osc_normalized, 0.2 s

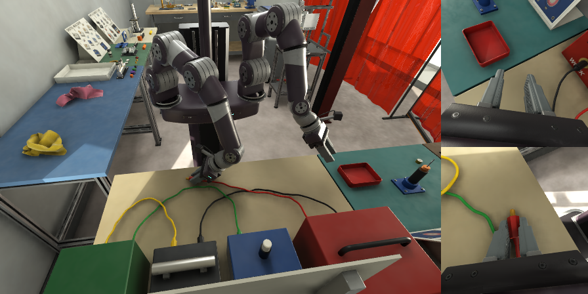R 346 -96 878, -18 -66 -73, -97 25 1, 19. L 402 409 999, 43 55 -72, 79 -61 0, 36. Base. Camera 881 -59 1538, -73 9 -68, 13 99 0

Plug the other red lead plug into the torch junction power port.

[0.015, 0.014, 0.071, -0.002, 0.000, 0.014, 1.00, 0.000, 0.000, 0.000, 0.000, 0.000, 0.000, 0.24, 0.000, 0.000, 0.000]
